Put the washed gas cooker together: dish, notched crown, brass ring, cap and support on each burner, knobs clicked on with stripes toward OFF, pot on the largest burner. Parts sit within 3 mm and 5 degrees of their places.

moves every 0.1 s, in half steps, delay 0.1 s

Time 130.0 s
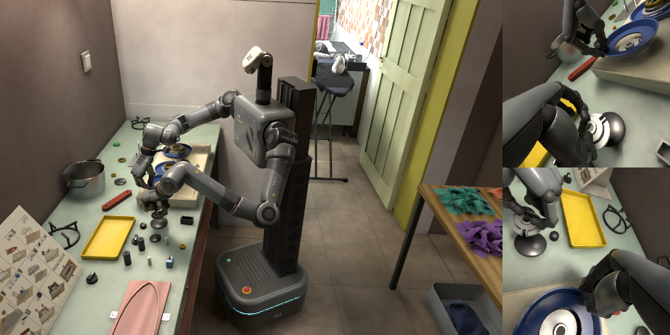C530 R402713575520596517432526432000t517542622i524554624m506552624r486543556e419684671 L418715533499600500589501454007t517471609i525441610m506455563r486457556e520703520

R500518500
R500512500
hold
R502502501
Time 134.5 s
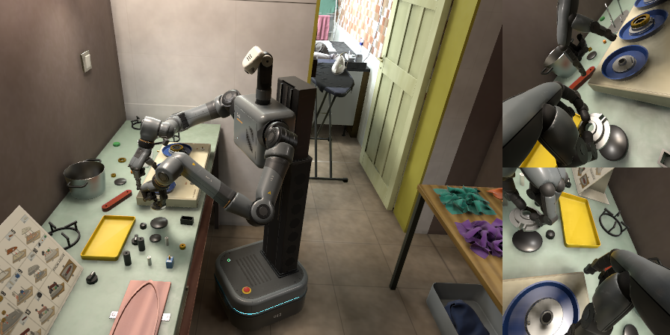C530 R399707580518597517435525428069t517488622i529601625m506544576r487540567e418681675 L417707538499600500582501443007t518471609i525441610m506455563r486457556e515700518

R479496527499490502500t499516501i499493500 L495492515500512500500
R471494543497486503500t499518496i499491500 L492488522500518500500
R462494557496482505500t500514491i499492499 L491486529500522500500
R452496572495478503500t500513485i499493494 L489486538500528500500
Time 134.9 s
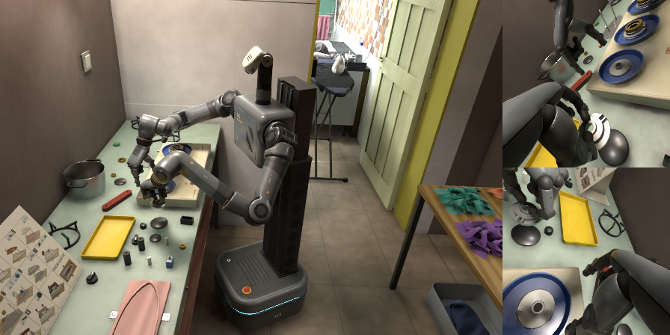C530 R395706585516597517440523424050t517502623i528593626m506544575r487540567e419681680 L416706541499600501577501436007t518471609i525441610m506455563r486457556e512698518

R441500584493474505500t500508490i499491489 L486488544500534500500
R438502589493472505500t500504494i499489485 L485490545500536500500
R438504591493472505500t500502500i499493496m500500499 L487492546500536500500
R439506590493472505500t501514496i499486499m500500497r500500498 L487494546500536500500
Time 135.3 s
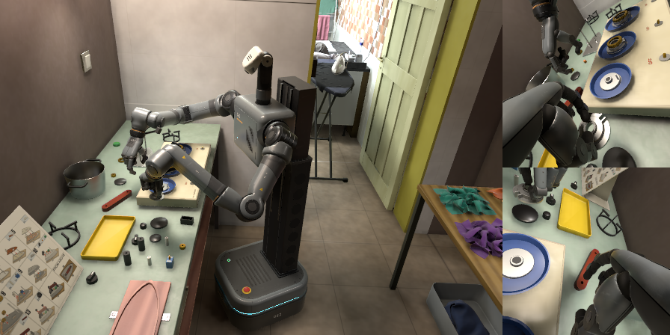C530 R383706602510598515454518413031t517515609i527581615m506544575r487540567e423679696 L413703550500600500560501420007t518471609i525441610m506455563r486457556e504695520

R439506590495472503500t500501498i500498496m500500499r500500499 L486496544502536501500
R439508590493470502500t501509497i500490493m500500499r500500499 L485498545502536501500
R438510589493470502500t500493500i501509498m500500502r500500501 L485500545500536500500
R436512590493472502500t500497501i500502499m500500501 L485500545500536500500
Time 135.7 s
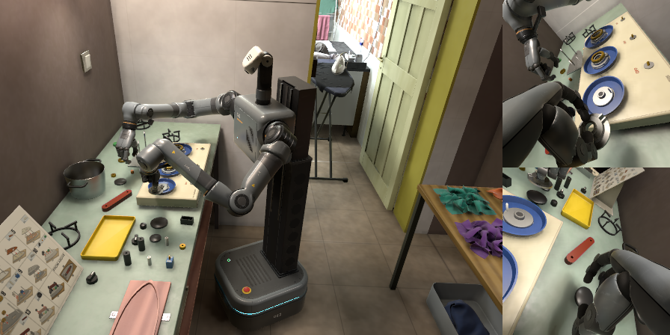C530 R370708621504599510474511404021t517521607i526572610m506544574r487540566e427676707 L410703560499600501536501407007t518471609i525441610m506455563r486457556e495692523

R436514590493472502500t500494501i501506500m500500501 L487500546501536498500
R438516589493472502500 L488500545500536500500
R439518587493472502500t500498500 L486502544500536500500
R439526587493472502500 L486502544500536500500
